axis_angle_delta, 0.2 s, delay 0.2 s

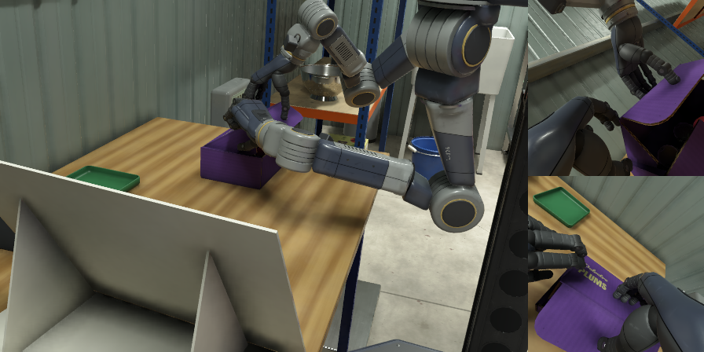R 455 -17 924, -11 0 -99, 99 1 -11, 63, tips 15 11 126, 21 88 126, 4 90 125, -12 93 122, -28 94 107. L 480 95 908, 66 -43 -61, -44 43 -79, 50, tips 15 -14 124, 24 -78 125, 6 -80 125, -10 -41 66, -21 -39 60. Base. Camera 34 1143 1280, 32 -87 -38, -93 -36 6

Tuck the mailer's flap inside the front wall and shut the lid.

right position: 0.0 0.0 -0.1; rotation: -0.14 0.90 0.42 0.1; gripper: 5.0; thumb: 0.0 0.5 -0.1; index: 0.0 -0.8 0.0; middle: 0.0 -0.9 0.0; ring: 0.0 -1.5 0.0; little: 0.0 -1.4 0.1
left position: 2.9 1.2 1.0; rotation: -0.14 0.87 -0.48 6.8; gripper: 5.0; thumb: 0.0 0.0 0.1; index: 0.0 -0.1 0.0; middle: 0.0 -0.1 0.0; little: 0.0 0.0 0.0
base: 0.0 0.0 0.0
